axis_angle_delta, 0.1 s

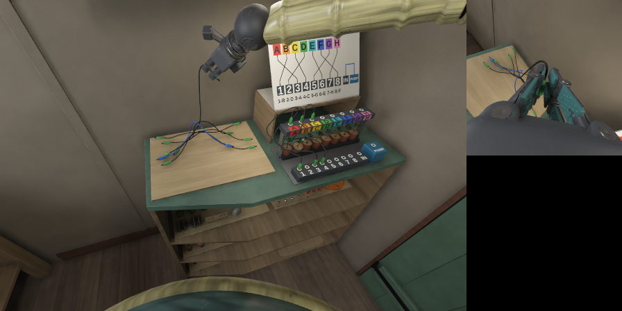R 764 210 1254, 50 59 -63, 86 -42 29, 10. Base. Camera 131 16 1519, 70 14 -70, 20 -98 0

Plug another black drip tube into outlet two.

position: -2.2 0.5 4.1; rotation: 0.90 -0.04 -0.44 9.2; gripper: 0.0
base: 0.0 0.0 0.0
